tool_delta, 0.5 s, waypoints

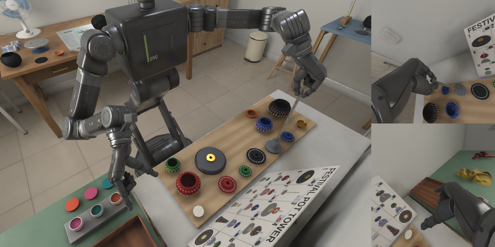R -125 522 237, 64 67 -38, -51 0 -86, 68, tips 15 -9 124, 15 103 125, 6 44 74, -10 40 66, -21 39 59. L 395 417 531, 0 100 0, -84 0 54, 0, tips 15 -37 124, 16 -56 126, 6 -44 63, -10 -42 56, -22 -41 52. Base. Camera 1515, 0 73 68, 100 1 0

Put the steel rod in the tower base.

R500500500500500500499t500500500i500499500m500500500r500500500l500500500 L510504448500500501500t501487495i502512495m500499500r500500500l500499499 B500500500
